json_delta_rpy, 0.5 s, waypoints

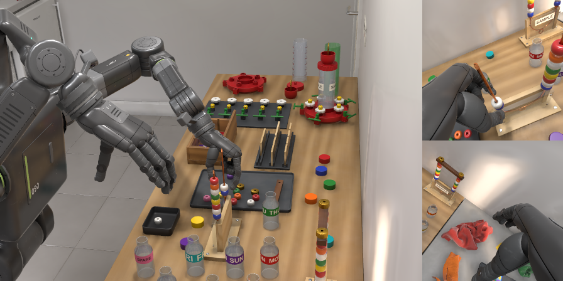R 436 -302 432, 0 0 -100, 100 0 0, 96, tips 15 -12 123, 21 106 124, 4 106 125, -13 107 122, -28 104 102. L 487 169 136, -1 -34 -94, -100 0 0, 16, tips 15 -25 124, 15 -69 126, 7 -43 68, -10 -42 61, -21 -40 55. Base. Camera 745 -1081 914, -20 87 -46, 98 20 -5

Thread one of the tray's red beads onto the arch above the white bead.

{"right": {"position": {"x": 0.3, "y": -0.4, "z": -0.2}}, "left": {"position": {"x": 3.4, "y": 32.8, "z": 4.9}, "thumb": {"thumb_x": 0.2, "thumb_y": 0.0, "thumb_z": 0.0}, "index": {"index_x": 0.0, "index_y": 0.1, "index_z": -0.5}, "middle": {"middle_x": -0.7, "middle_y": -1.1, "middle_z": 6.4}, "ring": {"ring_x": -0.2, "ring_y": 0.0, "ring_z": 3.8}, "little": {"little_x": -0.1, "little_y": 0.5, "little_z": 4.0}}}
